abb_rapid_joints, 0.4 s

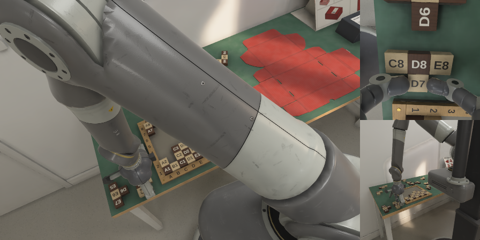R joints -49 45 -4 123 9 13 26, 360 301 16, 2 0 -100, 99 10 2, 22, tips 0 -26 158, 30 125 157, 0 19 160, -30 124 157. Torso joints 818. Base. Camera 43 188 775, 55 -9 -83, -33 -94 -12
MoveAbsJ [-49.5,45.1,-4.2,123.3,8.6,12.7,25.8], vmax, fine, tool0;
g_MoveTo 21.7;
Set_thumb [0.0,-26.1,158.1];
Set_index [30.3,124.7,157.0];
Set_middle [0.0,18.9,160.2];
Set_ring [-30.3,124.3,157.2];
Set_torso [818.1];
Set_base [0.0,0.0,0.0];

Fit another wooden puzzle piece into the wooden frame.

MoveAbsJ [-50.2,42.1,-5.0,124.2,7.8,15.1,25.4], vmax, fine, tool0;
g_MoveTo 6.6;
Set_thumb [0.0,-21.2,155.9];
Set_index [30.3,112.3,166.7];
Set_middle [0.0,10.8,157.0];
Set_ring [-30.3,113.2,166.7];
